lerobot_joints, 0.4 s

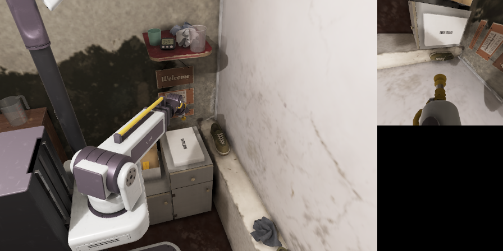R joints -55 80 26 26 0 -51 38, 403 508 597, 28 40 -87, -35 89 29, 40. Torso joints 687. Camera 176 -575 1443, 18 76 -63, 97 -25 -2
{"j1.pos": -55.3, "j2.pos": 80.1, "j3.pos": 26.1, "j4.pos": 26.1, "j5.pos": -0.5, "j6.pos": -50.9, "j7.pos": 38.0, "grip.pos": 100, "t1.pos": 686.9}

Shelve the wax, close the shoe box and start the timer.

{"j1.pos": -65.3, "j2.pos": 81.3, "j3.pos": 28.7, "j4.pos": 28.7, "j5.pos": 0.0, "j6.pos": -51.9, "j7.pos": 18.1, "grip.pos": 100, "t1.pos": 687.0}
